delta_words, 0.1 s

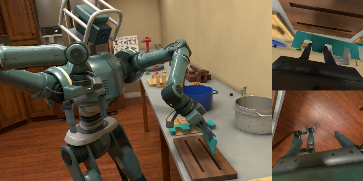R -171 285 654, -1 100 -1, -62 -1 -78, 110. L 231 426 779, 62 78 0, 2 -1 100, 40. Base. Camera 543, -3 29 96, 100 10 0

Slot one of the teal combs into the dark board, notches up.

R right 0 tipaway 0 L right 3 down 14 near 21 tipnear 1 ccw 5 tipright 7 close 10
